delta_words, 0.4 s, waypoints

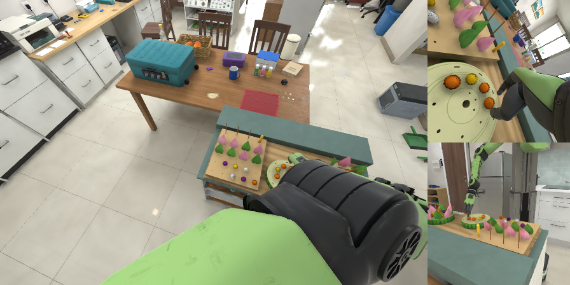R 441 798 347, 29 95 7, -29 2 96, 21, tips 15 22 124, 16 72 126, 6 43 69, -10 41 61. Base. Head -28 58. Camera 896, 0 85 53, 100 0 0

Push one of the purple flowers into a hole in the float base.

R left 103 up 12 away 8 tipaway 2 ccw 23 tipright 11 open 1t500500500i499500500m500500505r500500506 B500500500
